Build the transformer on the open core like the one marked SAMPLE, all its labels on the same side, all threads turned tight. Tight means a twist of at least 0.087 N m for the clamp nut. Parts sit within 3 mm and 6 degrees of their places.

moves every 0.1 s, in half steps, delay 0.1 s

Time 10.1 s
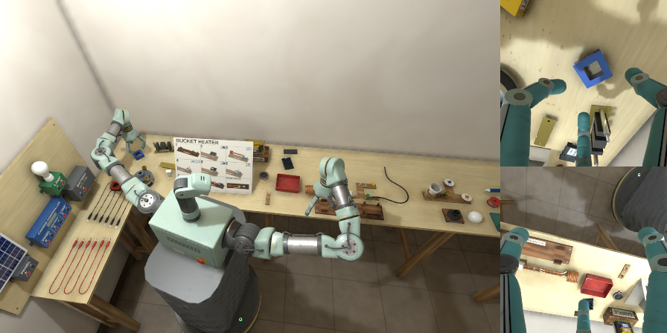C550 R565760417500600500407500538142t500418647i571541647m429541647e573728352 L319801542500600500434500575073t500566646i530483647m470483646e317744471

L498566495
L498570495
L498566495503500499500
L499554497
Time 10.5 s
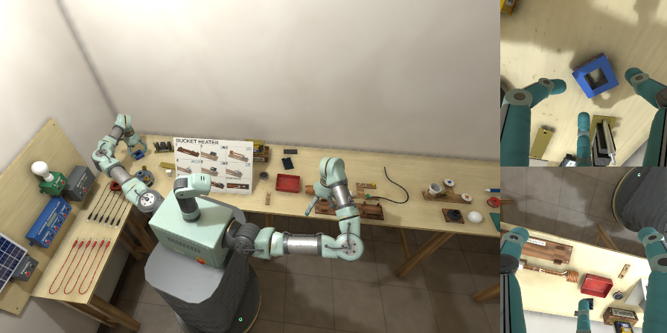C550 R565760417500600500407500538142t500418647i571541647m429541647e573728352 L319811541500600499434500575073t500566646i530483647m470483646e317747471

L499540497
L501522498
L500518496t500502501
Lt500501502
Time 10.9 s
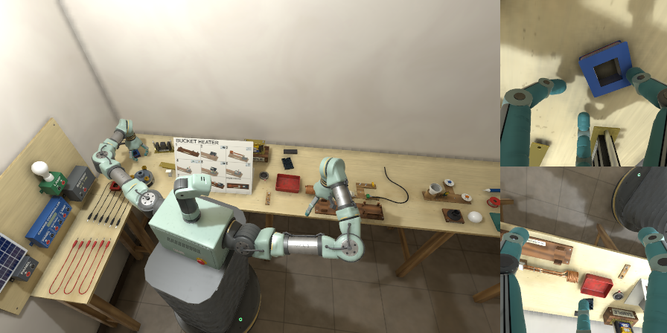C550 R565760416500600500407500538142t500418647i571541647m429541647e573728352 L319817541499600502434498575074t500567646i530483647m470483646e316750470

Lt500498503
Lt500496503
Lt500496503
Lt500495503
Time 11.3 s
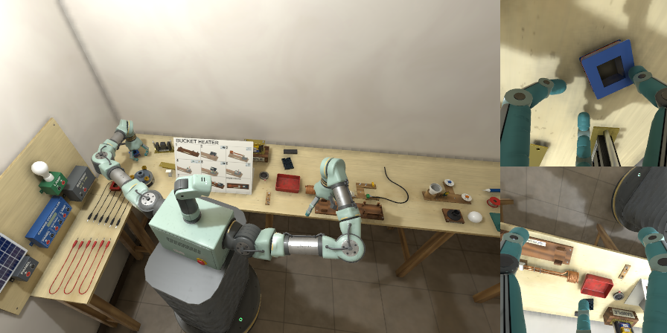C550 R565760416500600500407500538142t500418647i571541647m429541647e573728352 L319817541498600504434496575076t500570647i530483647m470483646e316750470

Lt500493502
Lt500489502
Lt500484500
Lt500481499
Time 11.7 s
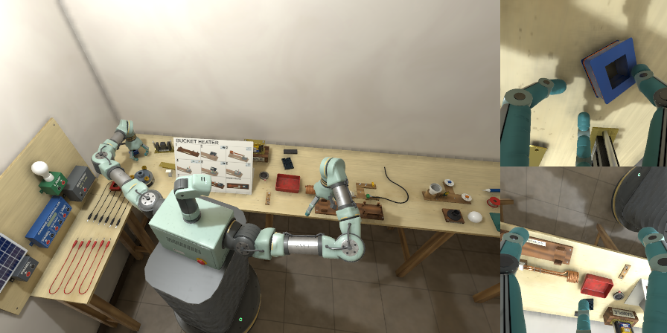C550 R565760416500600500407500538142t500418647i571541647m429541647e573728352 L318817542498600504434495575078t500573647i530483647m470483646e316750470

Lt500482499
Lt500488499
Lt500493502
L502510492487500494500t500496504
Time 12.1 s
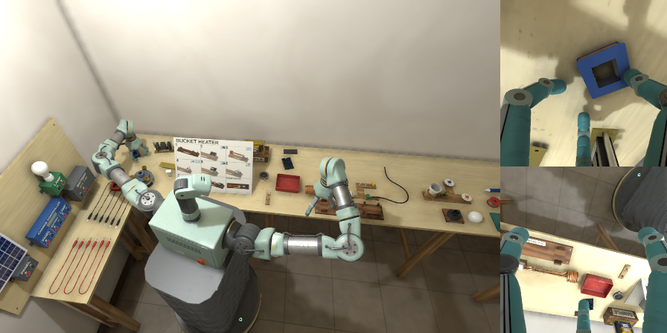C550 R565760416500600500407500538142t500418647i571541647m429541647e573728352 L318817542498600504434496575072t500563645i530483647m470483646e316750470

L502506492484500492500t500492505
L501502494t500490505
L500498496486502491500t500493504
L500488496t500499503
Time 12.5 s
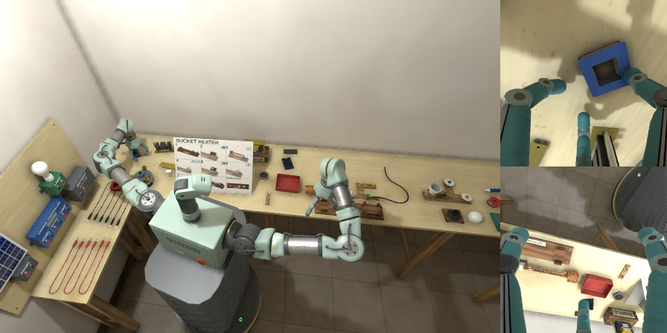C550 R565760416500600500407500538142t500418647i571541647m429541647e573728352 L318816542499600501434498575073t500565648i530483647m470483646e317750471

L496478494t500503500
L485466495494508495500t500507497
L472458498495516496500t500510494
L463456498499520497500t500503496
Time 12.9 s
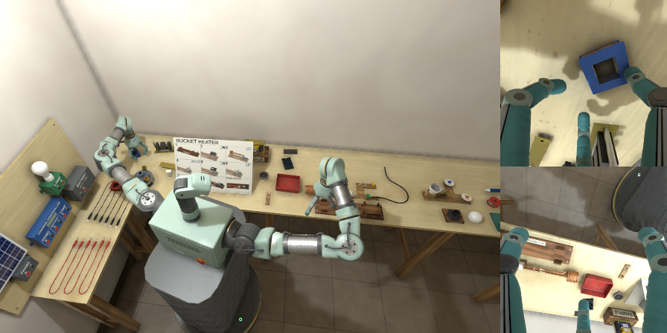C550 R565760417500600500407500538142t500418647i571541647m429541647e573728352 L318814541501600498435502576074t500567649i530483647m470483646e318749472

L463466498498522499500t500496499
L474478499t500493501
hold
L496494500500504500500t500497501
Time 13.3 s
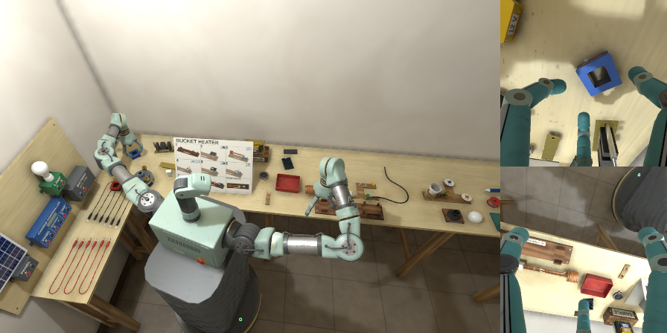C550 R565760416500600500407500538142t500418647i571541647m429541647e573728352 L312808541502600497443504582075t500568646i530483647m470483646e319747473

L499496497
hold
hold
hold
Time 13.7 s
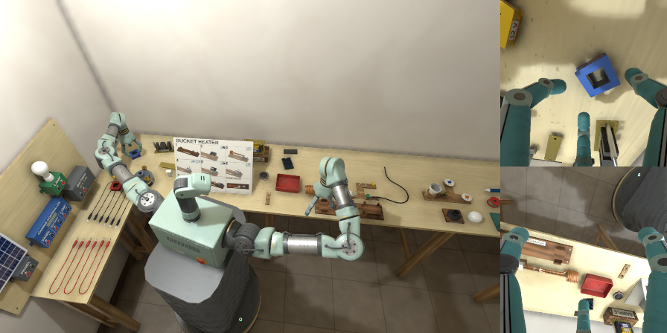C550 R565760417500600500407500538142t500418647i571541647m429541647e573728352 L312808542502600496445504583073t500565647i530483647m470483646e319746474

hold
L500488500504498502500
L502480501507498503500
L502478501509498504500
hold
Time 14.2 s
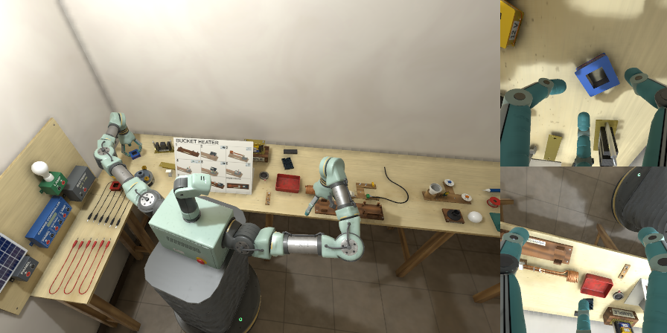C550 R565760417500600500407500538142t500418647i571541647m429541647e573728352 L312807542501600498444503583073t500565647i530483647m470483646e319746473

hold
hold
hold
L499510497
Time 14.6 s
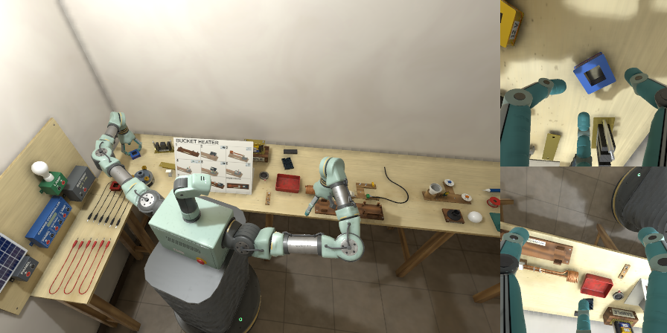C550 R565760417500600500407500538142t500418647i571541647m429541647e573728352 L312805542500600501444499583073t500565647i530483647m470483646e317746471

L499522497
L499540497
L499550497498500499500
L501552498
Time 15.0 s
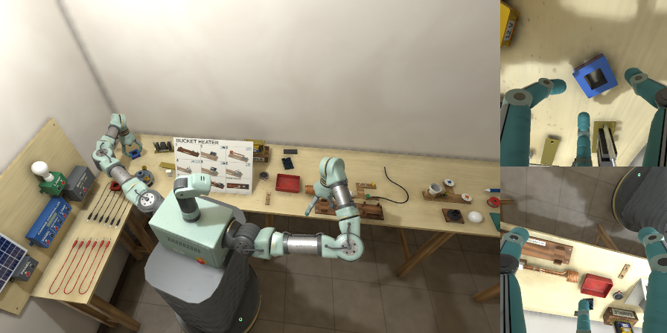C550 R565760416500600500407500538142t500418647i571541647m429541647e573728352 L312809542500600500444500583073t500565647i530483647m470483646e317747471

L501546498
L501538498
L502528496
L500518496
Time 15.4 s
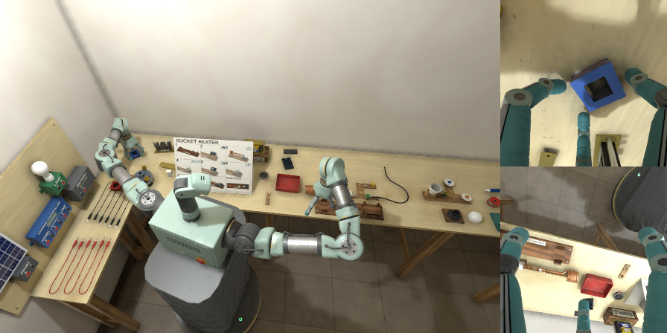C550 R565760417500600500407500538142t500418647i571541647m429541647e573728352 L312817542500600499444501583073t500565647i530483647m470483646e318750472

hold
L499500497
hold
hold
hold
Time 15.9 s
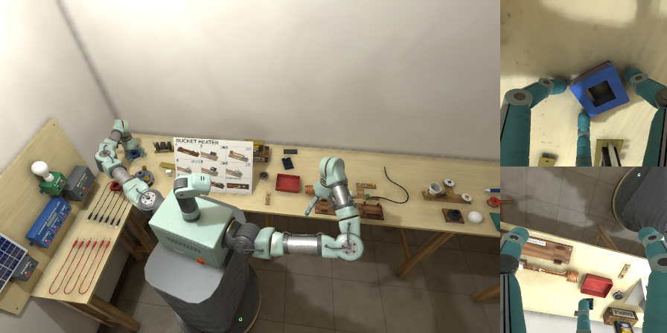C550 R565760417500600500407500538142t500418647i571541647m429541647e573728352 L312819542500600500444501583073t500565647i530483647m470483646e318751472

Lt500485500i490505500m510505500
hold
Lt500488500i490506500m510506500
Lt500492500i492504500m507504500
Lt500490499i490507498m509507499
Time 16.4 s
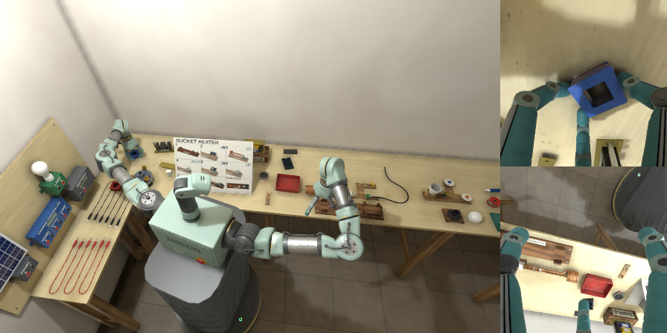C550 R565760417500600500407500538142t500418647i571541647m429541647e573728352 L312819542500600500444501583054t500554647i522487647m479487647e318751472

Lt500486498i489509497m510509498
Lt500484498i489512496m510511497
Lt500481497i490513494m509513495
Lt500479497i493515493m508514493
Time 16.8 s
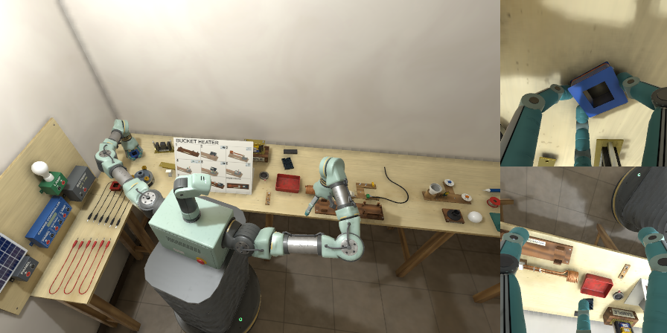C550 R565760417500600500407500538142t500418647i571541647m429541647e573728352 L312819542500600500444501583047t500554646i516488648m483488648e318751472

Lt500476497i497515494m504513494
hold
hold
hold
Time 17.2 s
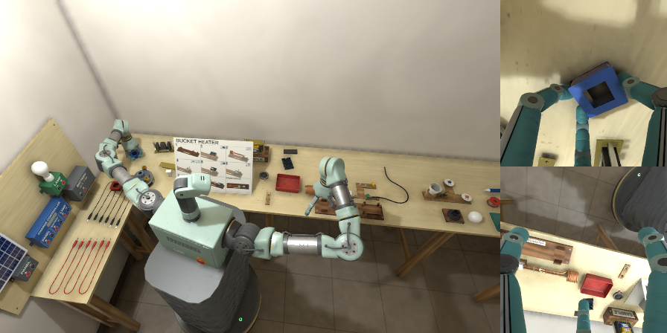C550 R565760417500600500407500538142t500418647i571541647m429541647e573728352 L312819542500600500444501583047t500554646i517488647m483488647e318751472

L501478498
L501458498
L501430498
L504408497500498500500
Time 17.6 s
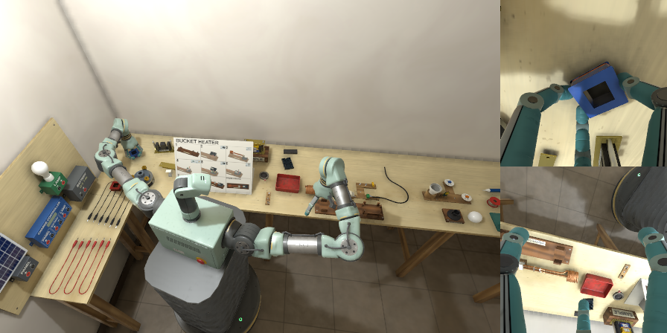C550 R565760417500600500407500538142t500418647i571541647m429541647e573728352 L312816542500600500444501583047t500554646i517488647m483488647e318750472

L507382499500490500500
L516370503500474500500
L532386513502446501500
L547418522499416502500e536462528
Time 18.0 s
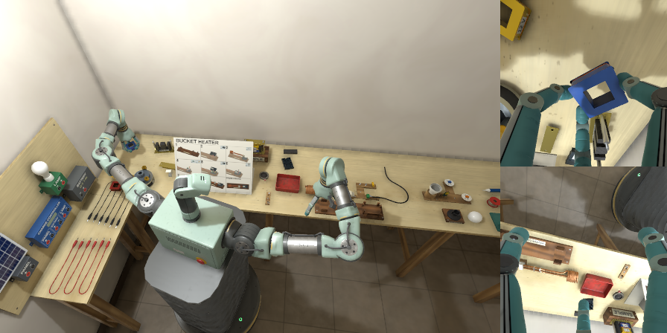C550 R565760417500600500407500538142t500418647i571541647m429541647e573728352 L313799542501600500438501578047t500554646i517488647m483488647e318744472

L560454528499396502500e538476531
L563478530500386500500e538486538
L565490531500384500500
L563496530500382500500
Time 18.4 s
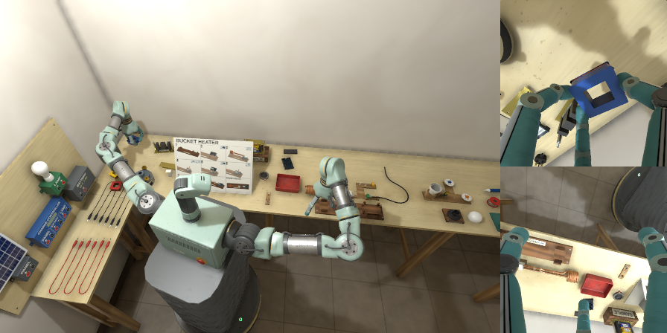C550 R565760417500600500407500538142t500418647i571541647m429541647e573728352 L322791547500600500406500535047t500554646i517488647m483488647e323740476

L563498530500382500500
L563496530502382501500
L563496530502382501500
L563496530502382501500
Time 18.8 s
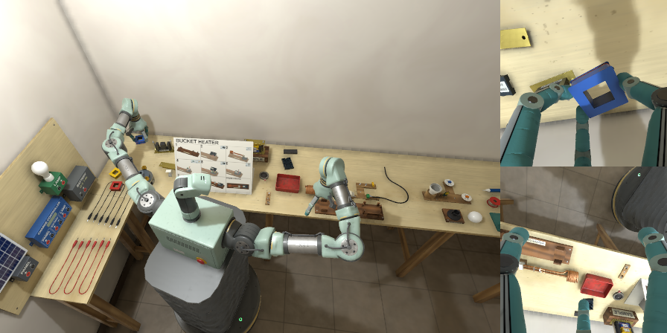C550 R565760417500600500407500538142t500418647i571541647m429541647e573728352 L332791552500600500404500471047t500554646i517488647m483488647e328740481

L563498530500382500500
L563498530500384500500
L562500529500386500500
L561504526502390501500
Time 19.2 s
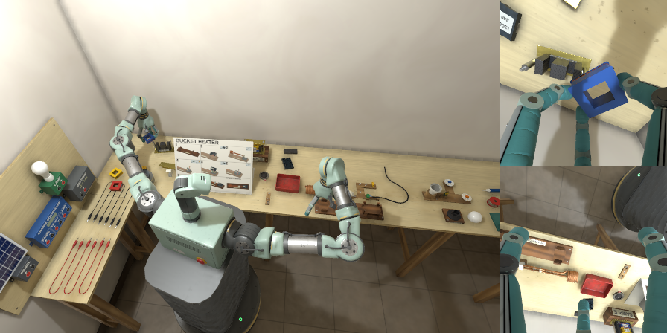C550 R565760417500600500407500538142t500418647i571541647m429541647e573728352 L342792557499600500440499420047t500554646i517488647m483488647e336741487

L553508523502402501500
L546514520502414501500
L535520514501434498500
L524524509501452498500
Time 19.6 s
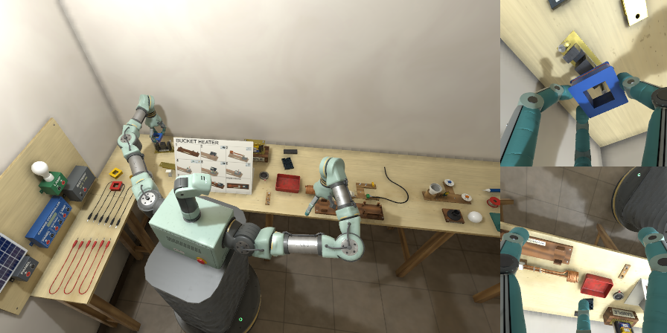C550 R565760417500600500407500538142t500418647i571541647m429541647e573728352 L350793562499600500489500401047t500554646i517488647m483488647e343742491

L514520504
L506510501500488500500
L501502498500496500500
hold
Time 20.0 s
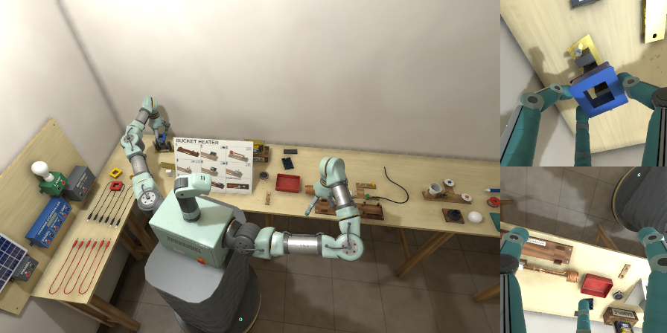C550 R565760417500600500407500538142t500418647i571541647m429541647e573728352 L353797563500600500506500400047t500554646i517488647m483488647e345745493

hold
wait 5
L497504496
L497512496
L497522496
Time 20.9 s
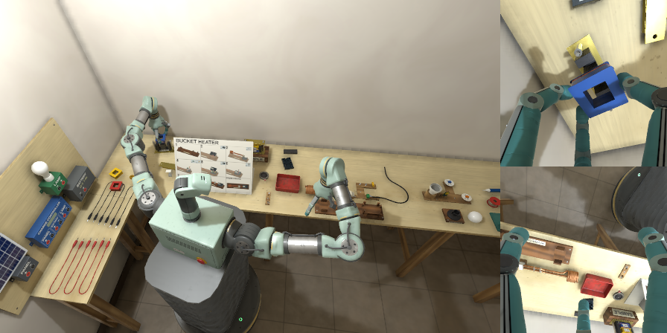C550 R565760417500600500407500538142t500418647i571541647m429541647e573728352 L353797563500600500506500400047t500554646i517488647m483488647e345745493

L497526496
L499526497
L499526497
L499520497
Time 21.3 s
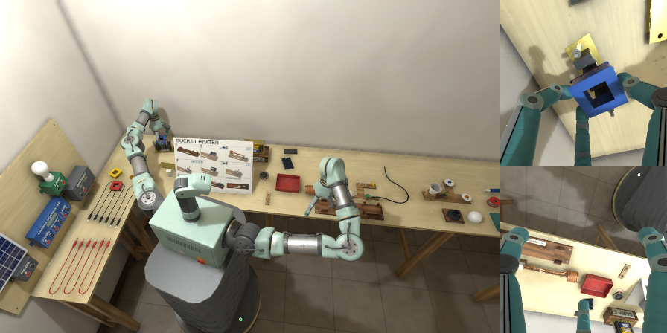C550 R565760417500600500407500538142t500418647i571541647m429541647e573728352 L352801563500600500506500400047t500554646i517488647m483488647e345747493

L499516497
L499514497
L502514496
L502516496
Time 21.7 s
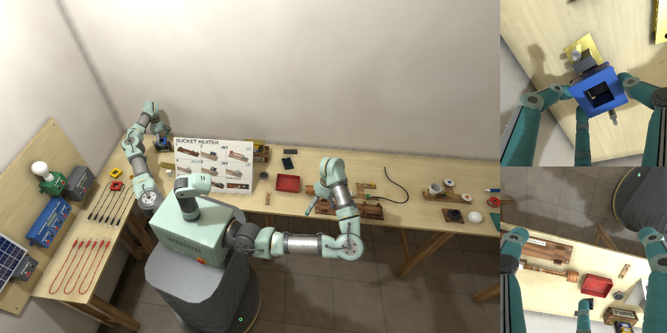C550 R565760417500600500407500538142t500418647i571541647m429541647e573728352 L352805563500600500506500400047t500554646i517488647m483488647e345749493

L499522497
L499528497
L499532497
L499532497
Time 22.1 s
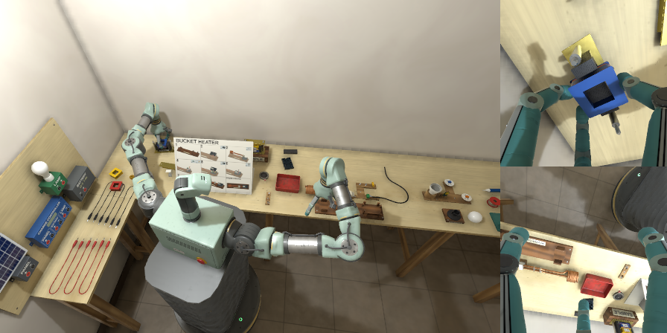C550 R565760417500600500407500538142t500418647i571541647m429541647e573728352 L352808563500600500506500400047t500554646i517488647m483488647e344751493

L499530497
L499524497
L499518497
L499510497
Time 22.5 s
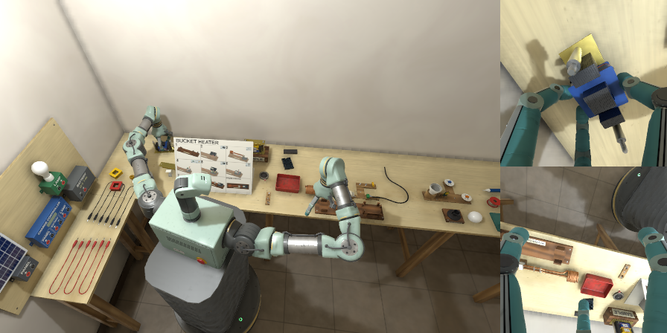C550 R565760417500600500407500538142t500418647i571541647m429541647e573728352 L352814563500600500506500400047t500554646i517488647m483488647e345754493

hold
hold
hold
Lt500515499i509495499m491495499
